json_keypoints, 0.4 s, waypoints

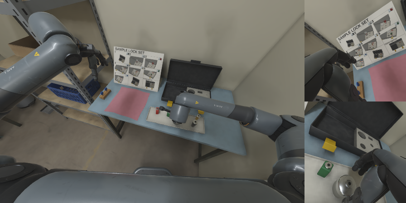R 447 -147 80, 0 0 -100, 82 -57 0, 63, tips 17 6 124, 27 85 125, 6 86 125, -13 40 67. L 540 277 345, 0 0 -100, -100 0 0, 96, tips 17 13 122, 29 -106 123, 6 -107 125, -18 -107 121. Base. Camera 125 4 645, 61 3 -79, 4 -100 0
{"right": {"points": [446.5, -146.8, 199.9, 412.7, -123.9, 79.8, 480.7, -170.9, 80.1], "thumb": [17.1, 6.5, 123.7], "index": [27.1, 85.2, 124.6], "middle": [5.6, 86.1, 124.6], "ring": [-13.1, 40.1, 67.2]}, "left": {"points": [539.9, 276.7, 464.6, 481.8, 276.7, 344.6, 597.8, 276.7, 344.5], "thumb": [16.8, 12.6, 122.0], "index": [29.1, -106.0, 123.5], "middle": [5.6, -106.9, 124.6], "ring": [-18.0, -107.0, 121.0]}, "base": [0.0, 0.0, 0.000]}

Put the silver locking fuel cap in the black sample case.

{"right": {"points": [451.4, -152.1, 172.0, 421.1, -130.6, 52.0, 482.1, -172.8, 52.0], "thumb": [17.1, 10.7, 123.7], "index": [26.9, 79.2, 124.6], "middle": [5.6, 80.3, 124.6], "ring": [-13.1, 40.1, 66.2]}, "left": {"points": [539.9, 276.3, 464.7, 481.8, 276.4, 344.8, 597.8, 276.3, 344.7]}}
